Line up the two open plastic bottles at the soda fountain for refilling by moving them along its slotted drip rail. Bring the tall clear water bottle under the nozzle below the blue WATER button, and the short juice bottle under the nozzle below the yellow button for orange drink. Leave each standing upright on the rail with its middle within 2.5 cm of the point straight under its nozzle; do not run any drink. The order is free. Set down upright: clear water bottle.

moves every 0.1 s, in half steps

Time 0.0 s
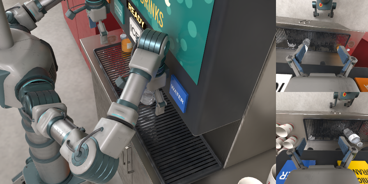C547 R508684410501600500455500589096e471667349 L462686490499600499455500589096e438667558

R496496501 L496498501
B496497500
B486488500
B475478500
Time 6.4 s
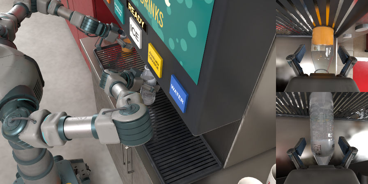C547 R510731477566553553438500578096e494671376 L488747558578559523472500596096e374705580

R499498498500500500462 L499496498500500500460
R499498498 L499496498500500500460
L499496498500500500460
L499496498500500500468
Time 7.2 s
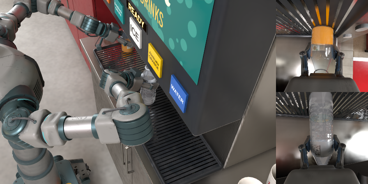C547 R510731477566553553438500578061e494671377 L489747558578559523472501596057e374705580

R499486498 L499486496
R497482499 L499482498
R497480497 L497482499
L497486497
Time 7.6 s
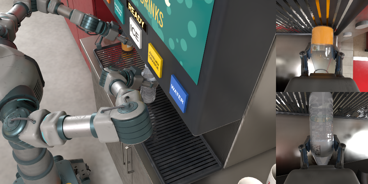C547 R510728477566553553438500578061e493668376 L489745558578559523472501596057e374704580

R499492496 L497490497
hold
hold
R502496489 L505496479
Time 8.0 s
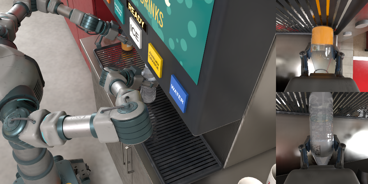C547 R510728477566553553438500578061e493668376 L489744558578559523472501596057e374704580

R505496479 L511496457502502499500
R509496469500502500500 L518496435502506499500
R514496458 L524496418500508500500e555502487
R519498448500502500500 L528496406500508500500
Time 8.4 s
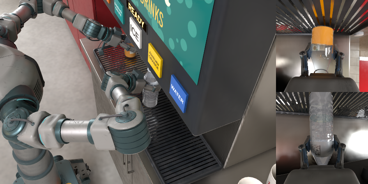C547 R513728471567553552439500579061e492669369 L493744546579559520475500597057e382705578

R522498440500504500500e489534431 L531494396500508500500
R524498435500504500500 L530496394500508500500
R525498432500504500500e478538425 L530496394500508500500
R525496432500504500500e473542423 L531496396500508500500
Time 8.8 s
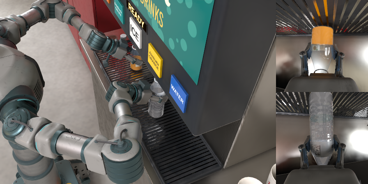C547 R519728458568553550441500580061e488676353 L500744523579559515481500598057e399707571

R525496431500504500500e466536429 L531496396499508498500
R525496432501504497500e463526437 L528496395499508498500
R524498435501504497500e462530440 L529496397500510500500
R524496435500504500500e460536445 L530496399502510499500
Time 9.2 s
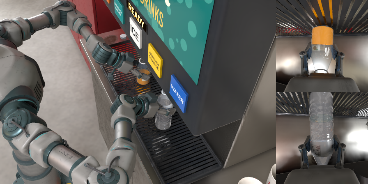C547 R526729441570553548443500582061e480684338 L508744498580559510488500599057e416708560

R525496432500504500500 L528496399499508498500
R524496435500504500500 L528496399499508498500
R522496436500504500500 L528494399500508500500
R524496435500504500500 L528496399500508500500
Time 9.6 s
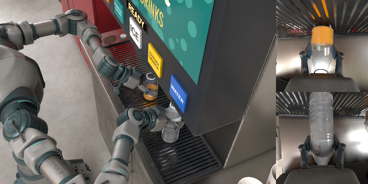C547 R532729426571553547445500584061e469691326 L515745475581559505493500600057e430710545

R524496435499504498500 L528496399499510498500
R522496440499504498500 L528496399499510498500
R522496445500504500500 L527496402500508500500
R518496452 L525494409500508500500
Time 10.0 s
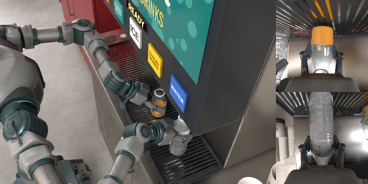C547 R537729415572553545447500585061e460697319 L521745455581559501499500600057e440709527

R513496461500502500500 L522496419499508498500
R508496471499502498500 L516498436499506498500
R505498479 L509500456500504500500
R501502491 L503504480
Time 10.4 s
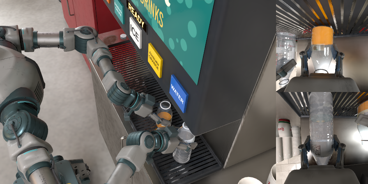C547 R540730407573553544448500586061e456699316 L526745440581559498503500600057e444709514

R496506500 L499506496
R495506504 L497506503
L495502504e498512494
R496500501
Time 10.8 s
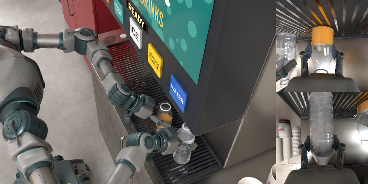C547 R540731407573553544448501586061e456699316 L526747440581559497503500600057e444710513

hold
hold
R496502501501500502535 L499498503500500500539
hold
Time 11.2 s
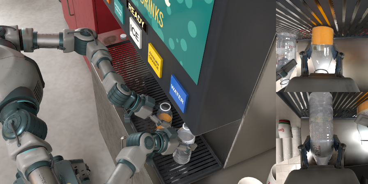C547 R540731407573553544448500586063e456699316 L526747440581559497503500600057e444711513

hold
hold
hold
hold
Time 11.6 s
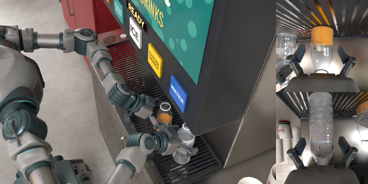C547 R540731407573553544448500586096e456699316 L526747440581559497503500600096e443711513

R496494500 L496496500
R487492494499500503500 L485494501
R477490490498500505500 L471490503499500503500
R461486481495500508500 L454484503500500506500
